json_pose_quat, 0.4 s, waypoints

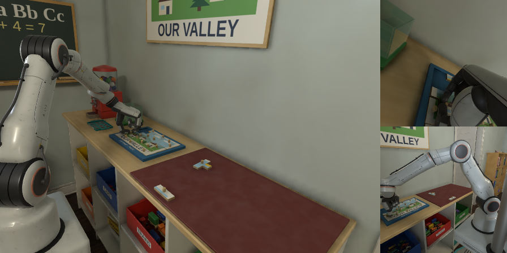R 583 419 17, 5 -4 -100, 96 -26 6, 0, tips 25 51 155, 26 78 157, 9 63 94, -14 59 83, -30 58 75. Base. Camera 50 -639 479, 63 70 -33, 75 -65 5
{"arm": {"position": [0.583, 0.419, 0.017], "rotation": [0.030, 0.793, 0.609, 0.008], "gripper": 0.000, "thumb": [0.025, 0.051, 0.155], "index": [0.026, 0.078, 0.157], "middle": [0.009, 0.063, 0.094], "ring": [-0.014, 0.059, 0.083], "little": [-0.030, 0.058, 0.075]}, "base": [0.000, 0.000, 0.000]}

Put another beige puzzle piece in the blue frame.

{"arm": {"position": [0.581, 0.419, 0.015], "rotation": [0.030, 0.790, 0.612, 0.007], "thumb": [0.025, 0.054, 0.154], "index": [0.027, 0.074, 0.155], "middle": [0.009, 0.062, 0.094], "ring": [-0.014, 0.060, 0.084], "little": [-0.030, 0.058, 0.076]}}
